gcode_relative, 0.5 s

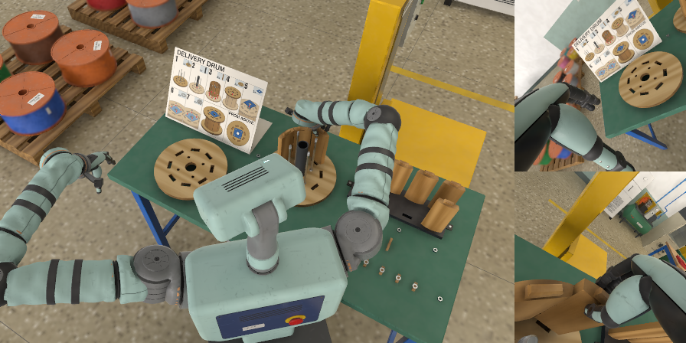R 567 -316 183, 0 -1 -100, 48 -87 1, 15, tips 11 26 104, 17 53 105, 3 54 104. L 398 380 346, 0 0 -100, -94 34 0, 81, tips 13 10 103, 18 -89 104, 3 -90 105. Base. Camera -323 62 1289, 57 -9 -82, -18 -98 -1

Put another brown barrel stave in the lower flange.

T1 G91 G1 X-1.5 Y3.1 Z-4.0 A-0.2 B-0.3 C-1.5 S0.5
